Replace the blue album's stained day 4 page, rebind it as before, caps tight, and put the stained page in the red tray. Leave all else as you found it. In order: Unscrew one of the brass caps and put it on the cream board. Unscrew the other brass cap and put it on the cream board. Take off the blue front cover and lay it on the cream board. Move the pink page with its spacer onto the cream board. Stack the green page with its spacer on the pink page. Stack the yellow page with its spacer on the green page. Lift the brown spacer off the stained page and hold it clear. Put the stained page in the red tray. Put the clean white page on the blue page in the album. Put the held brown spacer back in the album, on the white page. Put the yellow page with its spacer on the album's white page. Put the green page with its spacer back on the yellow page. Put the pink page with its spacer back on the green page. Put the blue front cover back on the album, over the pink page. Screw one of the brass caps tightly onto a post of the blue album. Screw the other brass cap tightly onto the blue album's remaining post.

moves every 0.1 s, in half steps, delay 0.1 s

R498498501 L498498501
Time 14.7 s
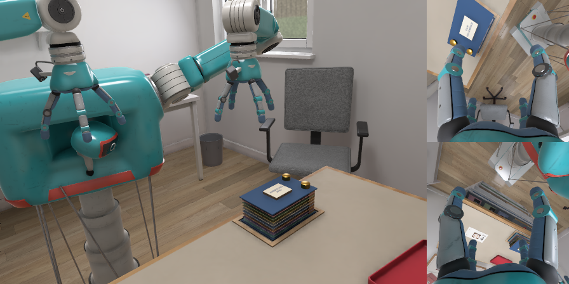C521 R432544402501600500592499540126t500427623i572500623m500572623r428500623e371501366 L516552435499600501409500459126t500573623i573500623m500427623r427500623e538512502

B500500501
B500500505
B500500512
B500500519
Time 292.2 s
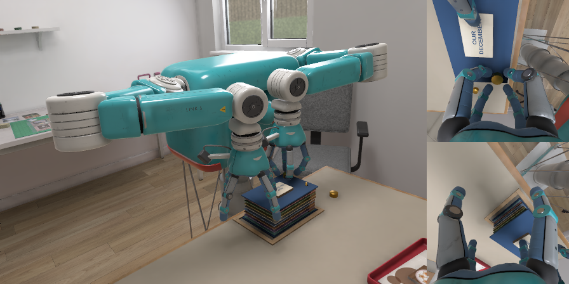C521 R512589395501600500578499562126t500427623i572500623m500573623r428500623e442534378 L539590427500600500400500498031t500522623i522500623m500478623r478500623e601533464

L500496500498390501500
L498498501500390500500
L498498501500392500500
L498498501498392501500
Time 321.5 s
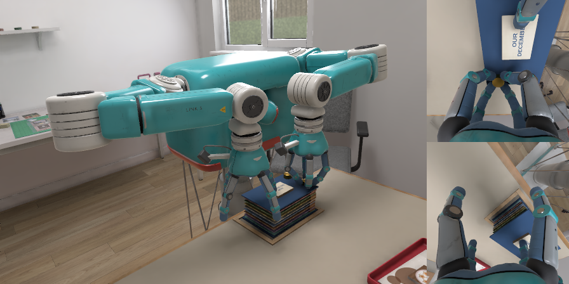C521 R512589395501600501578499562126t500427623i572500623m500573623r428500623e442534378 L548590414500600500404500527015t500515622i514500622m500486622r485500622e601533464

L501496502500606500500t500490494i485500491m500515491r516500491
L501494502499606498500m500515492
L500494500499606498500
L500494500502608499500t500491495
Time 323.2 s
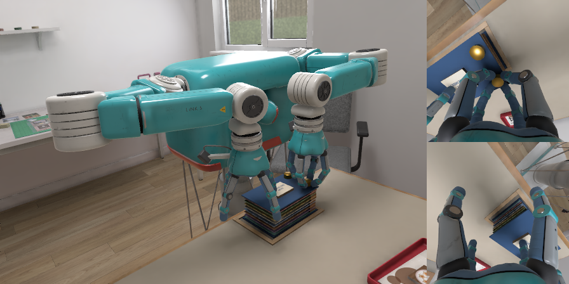C521 R513589395501600501578499562126t500427623i572500623m500573623r428500623e442534378 L548590414500600500560500580018t500516622i516500623m500484623r484500622e601536464

L498496501500408500500t500502500
L498498501500394500500r498500500
L499498503498394501500t500502501i503500501m500497501r497500501
L499498503498392501500t500503501i503500501m500497501r497500501
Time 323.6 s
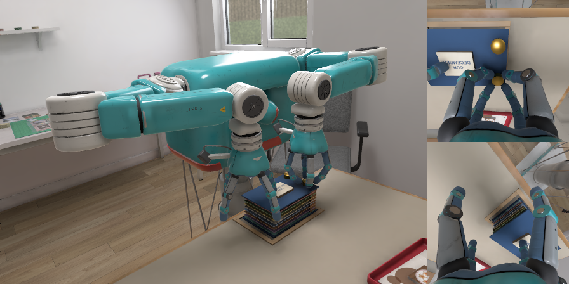C521 R512589395501600500578499562126t500427623i572500623m500573623r428500623e442534378 L548590414500600500503500600023t500519621i518500622m500482622r482500621e601535464

L498498501501390502500t500503501i503500501m500497501r497500501
L498498501501392502500i503500501r497500501
L498498501498392501500m500498501
L500498500498392501500t500501501
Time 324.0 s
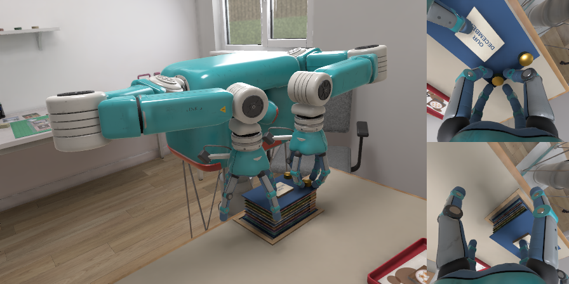C521 R512589395501600500578499562126t500427623i572500623m500573623r428500623e442534378 L548590414500600500429500571029t500521622i521500623m500479623r479500622e601534464

L498498501500392500500m500499500
L498498501500390500500
L498496501498392501500
L501496502498392501500
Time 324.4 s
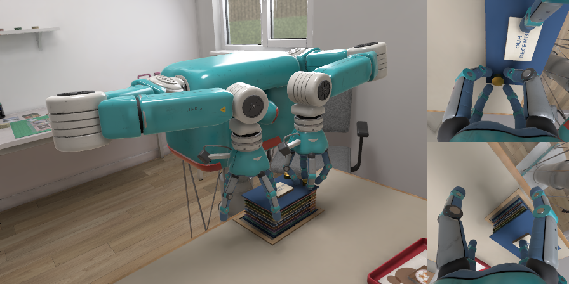C521 R512589395501600500578499562126t500427623i572500623m500573623r428500623e442534378 L548590414500600500400500496031t500522623i522500623m500478623r478500623e600532464

L499498503501390502500
L498498501501390502500
L498498501500392500500e501498502
L498496501500392500500
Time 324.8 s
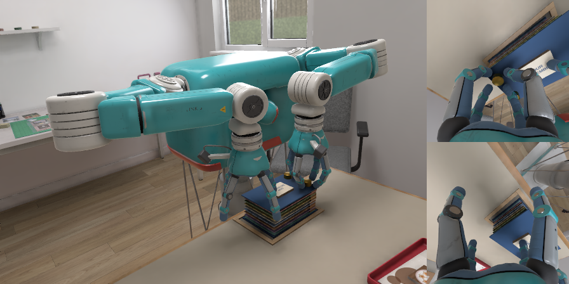C521 R512589395501600500578499562126t500427623i572500623m500573623r428500623e442534378 L548590414500600500435500424031t500522623i522500623m500478623r478500623e600530464

L498498501498394501500
L498498501498392501500
L501496502500390500500
L500496500500392500500
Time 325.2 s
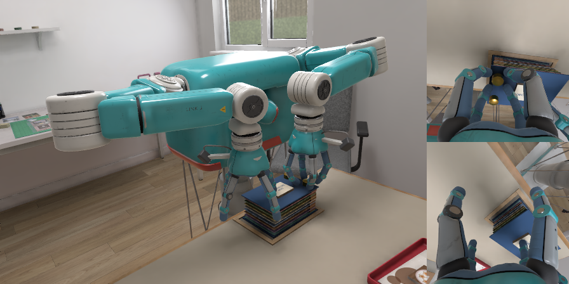C521 R512589395501600500578499562126t500427623i572500623m500573623r428500623e442534378 L548590414500600499511500401031t500522623i522500623m500478623r478500623e600529464

L498498501500392500500
L498498501498392501500
L498498501499392503500
L498496501501392502500
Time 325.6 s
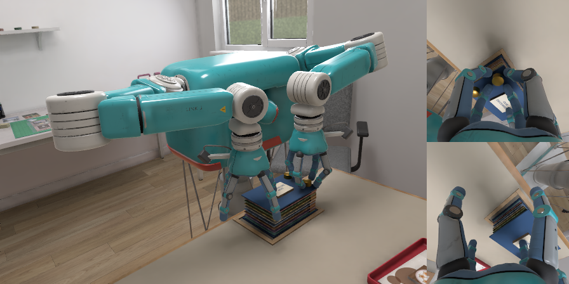C521 R512589395501600500578499562126t500427623i572500623m500573623r428500623e442534378 L548590414500600499580499441031t500522623i522500623m500478623r478500623e599526465

L500496500500392500500
L498498501500390500500
L499498503498398501500
L501498502498438501500
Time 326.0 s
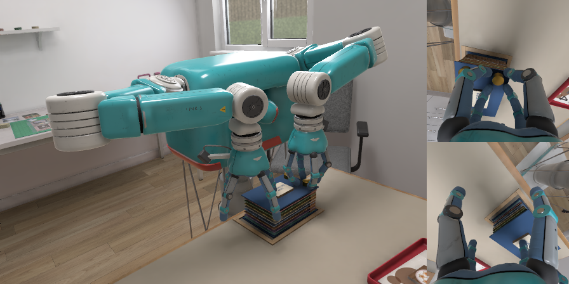C521 R512589395501600500578499562126t500427623i572500623m500573623r428500623e442534378 L548590414500600500596500528031t500522623i522500623m500478623r478500623e598523465

L500496500
hold
hold
L498500501502502499500t500495500i496500500m500504500r504500500
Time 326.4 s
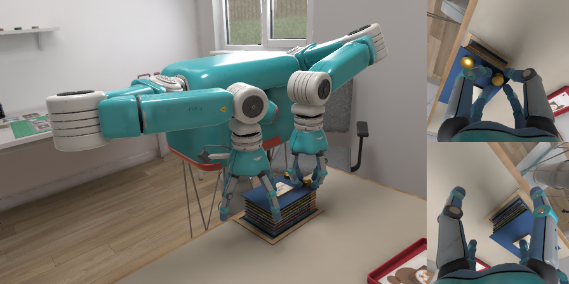C521 R512589395501600501578499562126t500427623i572500623m500573623r428500623e442534378 L548590414500600499589500545031t500522623i522500623m500478623r478500623e598522465

L500502500502506499500i495500500
L501500502500510500500t500494500i495500500m500505500r505500500
L501498502500512500500t500495500i495500500m500505500r505500500
L498498501500522500500i496500500m500505500r505500500
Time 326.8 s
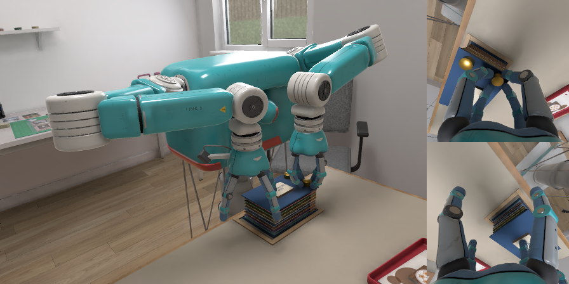C521 R512589395501600501578499562126t500427623i572500623m500573623r428500623e442534378 L548590414500600500591500541023t500518623i519500623m500481623r481500623e598523465

L498498501500536500500t500496498i494500498m500505498r505500498
L498498501500566500500t500491495i488500494m500511494r511500494
L498498501500592500500t500488493i484500491m500515491r515500491
L498498501500602500500t500490495i486500492m500514493r513500493
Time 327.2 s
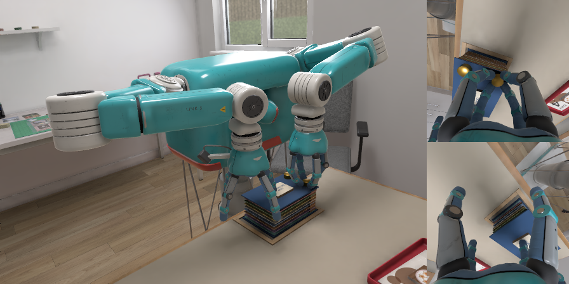C521 R512589395501600501578499562126t500427623i572500623m500573623r428500623e442534378 L548590414500600500599500511016t500514623i515500623m500485623r485500622e599524465

L498496501499606498500t500489494i484500491m500515492r515500492
L498494501499608498500t500488494i484500491m500516492r516500492
L499494503500608500500i483500491m500516491
Rm500496502 L501496502502606499500r516500491
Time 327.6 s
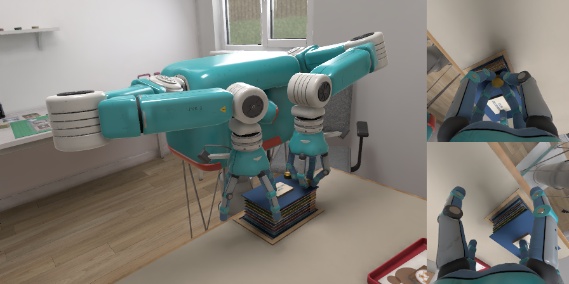C521 R512589395501600501578499562126t500427623i572500623m500573623r428500623e442534378 L548591414500600500578500437014t500513622i514500622m500485622r486500622e599527464

L500496500499606498500
L500494500499608498500
Rm500495502 L501494502500608500500t500489494i485500492m500515492r514500492
L501494502500606500500
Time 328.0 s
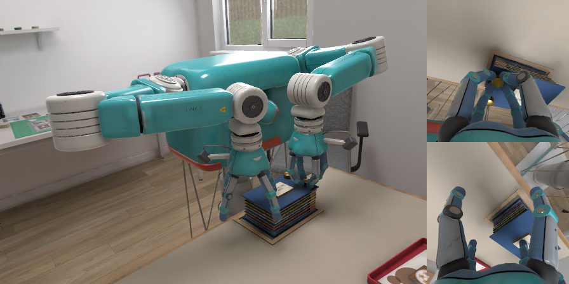C521 R512589395501600500578499562126t500427623i572500623m500573623r428500623e442534378 L548591414500600500508500400014t500513622i514500622m500485622r486500622e600529464

L501494502499608498500
L501494502501606497500t500490495i486500493m500514493r514500493
L501494502502608499500
L501496502500608500500
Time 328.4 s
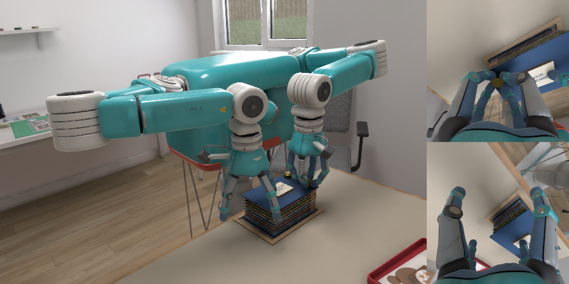C521 R512589395501600501578499562126t500427623i572500623m500573623r428500623e442534378 L548591414500600500434500425014t500513623i514500622m500486622r486500622e600531464

L501496502499608498500i487500492m500513493r513500493
L501494502499606498500t500491495i487500493m500512494r512500494
L500494500502606499500
L500496500502606499500i488501493
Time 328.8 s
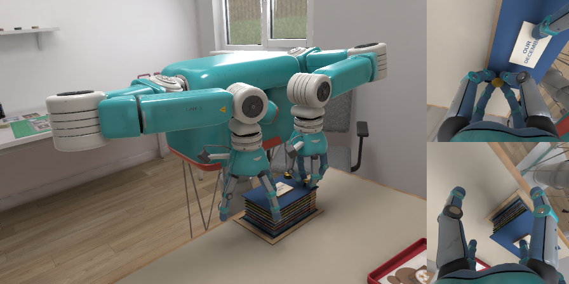C521 R512589395501600500578499562126t500427623i572500623m500573623r428500623e442534378 L548591415500600500400500497014t500513623i514500622m500486622r486500622e601533464

L500496500500608500500
L501494502500608500500
Rm500495501 L501494502499606498500t500490495i486501493m499513493r513501493
L500496500499606498500
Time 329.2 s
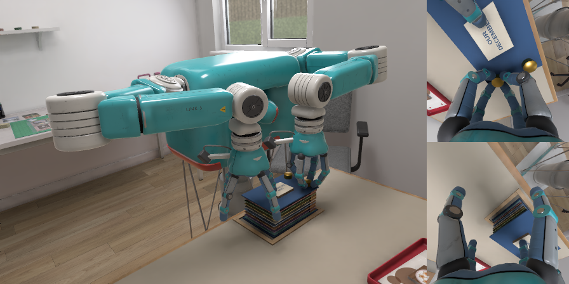C521 R512589395501600500578499562126t500427623i572500623m500573623r428500623e442534378 L548591414500600500429500570015t500514623i514500622m500485622r486500622e601534464

L500496500500608500500
L501494502502608499500
Rm500495502 L501494502499606498500
L498496501499606498500
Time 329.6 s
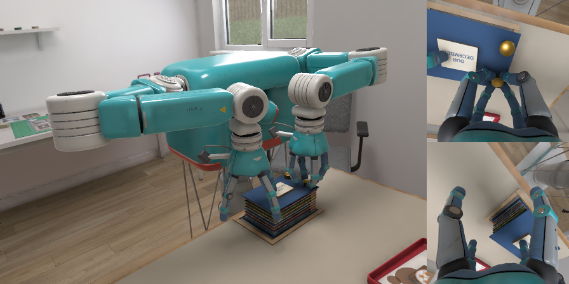C521 R512589395501600501578499562126t500427623i572500623m500573623r428500623e442534378 L548591414500600500512500599015t500513623i514500622m500485622r486500622e601535464

L499496503500600500500
L499494503500562500500
L498494501500522500500t500491495i487501493r512501494
hold
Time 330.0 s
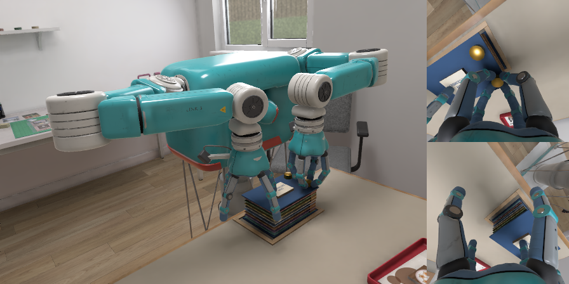C521 R512589395501600501578499562126t500427623i572500623m500573623r428500623e442534378 L548591414500600500563500578014t500513622i514500622m500485622r486500622e601536464

hold
hold
Rm500495503
L499494503
L499492503
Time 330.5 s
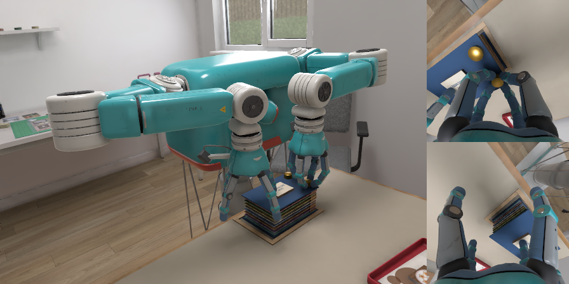C521 R512589395501600501578499562126t500427623i572500623m500573623r428500623e442533379 L548590414500600500564500577015t500513622i514500622m500485622r486500622e601536464

hold
Rm500495502
hold
hold
Rm500495501 L498492501500498500500t500495498i493501497m500507497r506501497
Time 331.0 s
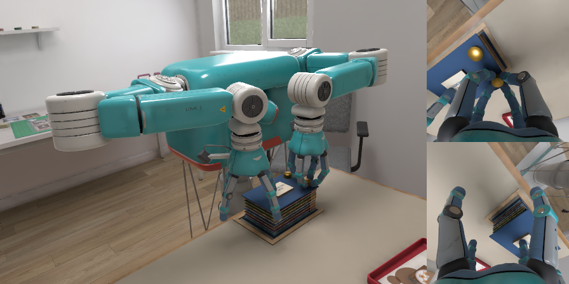C521 R512589395501600501578498562126t500427623i572500623m500573624r428500623e442533379 L548590414500600500564500577015t500513622i514500622m500485622r486500622e601536464

L498490501500492500500t500500501i499500500m500501500r501500500
L498490501500486500500t500501500i501500500m500499500r499500500
L501494502500474500500t500502499i502500499m500498499r498500499
L501496502500440500500t500503499i503500499m500497499r497500499
